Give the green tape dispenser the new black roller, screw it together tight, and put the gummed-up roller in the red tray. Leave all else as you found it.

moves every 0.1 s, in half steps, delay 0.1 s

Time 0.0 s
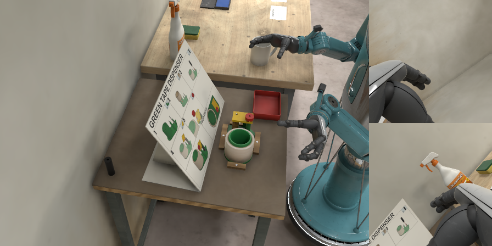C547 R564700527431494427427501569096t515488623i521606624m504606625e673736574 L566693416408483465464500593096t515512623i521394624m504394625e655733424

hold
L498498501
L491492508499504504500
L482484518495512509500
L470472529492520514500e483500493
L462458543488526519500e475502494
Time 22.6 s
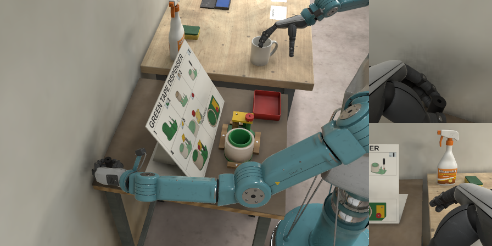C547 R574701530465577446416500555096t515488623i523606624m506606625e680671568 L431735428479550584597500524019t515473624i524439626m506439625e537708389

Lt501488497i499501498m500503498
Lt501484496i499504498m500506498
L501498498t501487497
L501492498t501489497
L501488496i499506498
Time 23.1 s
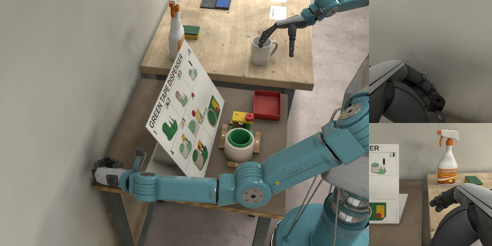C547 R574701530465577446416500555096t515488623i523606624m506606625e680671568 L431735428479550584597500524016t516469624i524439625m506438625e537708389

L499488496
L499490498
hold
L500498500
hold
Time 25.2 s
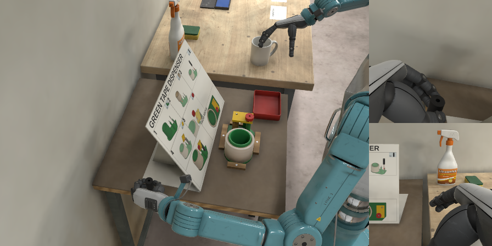C547 R574701530465577446416500555096t515488623i523606624m506606625e680671568 L472727403497555583600501503016t515470624i524439625m506439625e569720357

L597484496496518499500
L597482502496518499500
L596482506494518500500
L597480511494520500500
L594478514492520500500
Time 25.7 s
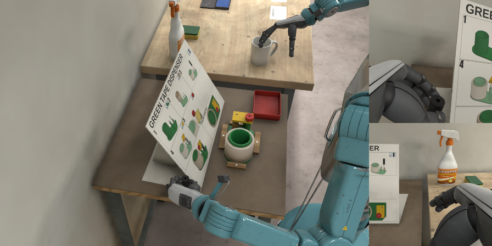C547 R574701530465577446416500555096t515488623i523606624m506606625e680671568 L498723402510560580599501488016t515470624i523439625m506439625e585721350

L585480515494518500500
L571482515494514500500e537500496
L551488511496510499500e523502499
L531492507498508499500e513498498
hold
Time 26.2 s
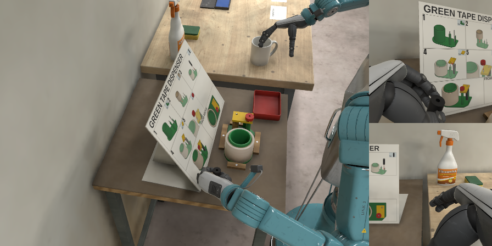C547 R574701530465577446416500555096t515488623i523606624m506606625e680671568 L517719406519564574597500475016t515470624i524439625m506439625e594721348

L504498501
hold
hold
hold
L498500501 B500500501
L497500503500502500500 B500500502
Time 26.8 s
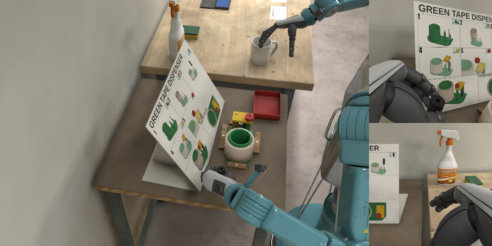C547 R574701530465577446416500555096t515488623i523606624m506606625e680671568 L518718406520564574597500474016t515470624i523439625m506439625e594720348

L496500507 B499499503
L495500509500502500500 B499499505
L495498511500502500500 B499499507
L492500512500502500500 B499499508
L491500516500504500500 B499499509
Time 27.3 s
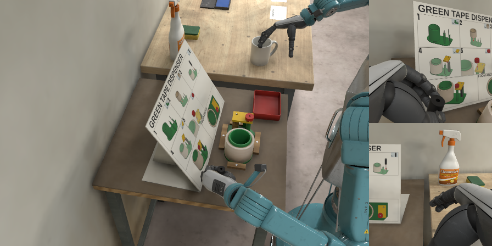C547 R573701528466577446415500553096t515488623i523606624m506606625e678671569 L518718406520564574597500474016t515470624i524439625m506439625e594720347

L490500518500504500500 B499498510
L489500522500504500500 B498498512
L489500524500506500500 B498498514
L489500524500506500500t499489497 B498498515
L486500525500506500500 B498498515
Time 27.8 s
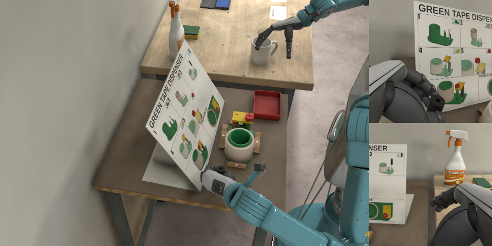C547 R570701525468577444413500549096t515488623i523606624m506606625e673671571 L518718406520564574597500474016t515470624i523439625m506439625e594720345

L485500529500506500500 B498497516
L486500531500508500500 B497497518
L484500533500508500500 B497497519
L483498535499508502500 B497497520
L483498537500508500500 B497497520
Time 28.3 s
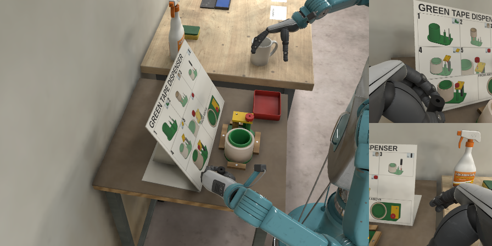C547 R566701521472577442410500543096t515488623i523606624m506606625e665671573 L518718406520564574597500474016t515470624i523439625m506439625e593719343

L482500538500508500500 B497497521
L480500538500508500500 B497497522
L480500538502508501500 B497496523
L480500540502510501500 B497496523
L481500542500510500500 B497496523
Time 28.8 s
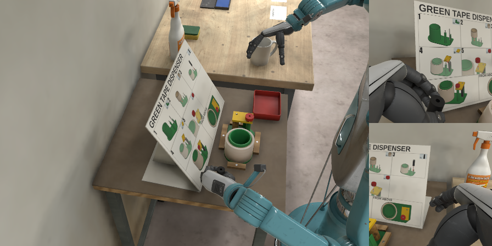C547 R562701514477577440407500536096t515488623i523606624m506606625e656671575 L518718406520564574597500474016t515470624i523439625m506439625e594719342

L479500542500508500500 B497496524
L480500540499508502500 B497496525
L479498542499510502500 B497497525
L478498544500510500500 B496497524
L479500542500510500500 B496496524
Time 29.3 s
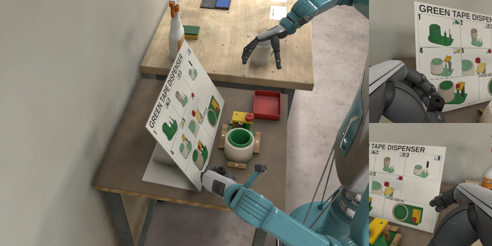C547 R557701507483577438404500527096t515488623i523606624m506606625e646671576 L517718405520564574597500474016t515470624i523439625m506439625e594718343

L481500542500510500500 B497496525
L480500544500510500500 B497496525
L477500541500510500500 B497496524
L480500540500508500500 B496496523
L481500540500508500500 B496496523
